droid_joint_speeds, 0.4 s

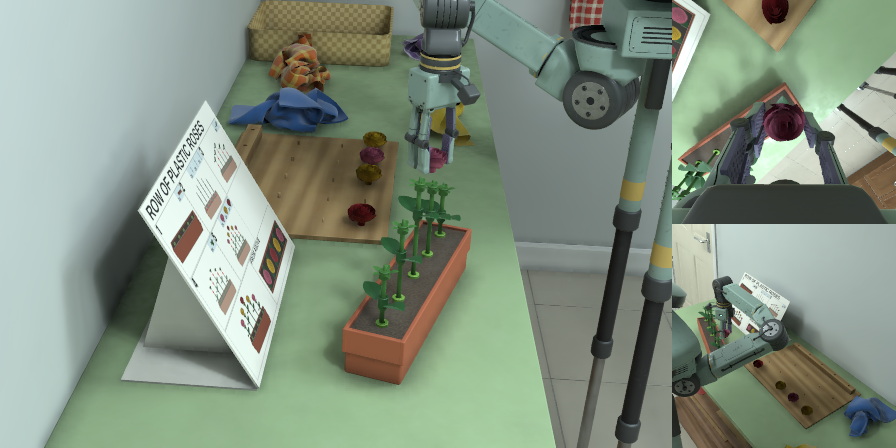R joints 30 113 -70 119 -60 95 -34, 528 222 201, 0 -1 -100, -79 -62 0, 46. Torso joints 610. Base. Camera 602 1711 806, 5 -89 -44, -100 -7 3

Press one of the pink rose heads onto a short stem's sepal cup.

[-0.03, 0.02, 0.00, 0.00, 0.01, -0.02, 0.07, 0.69, 0.001, 0.000, 0.000, 0.000]
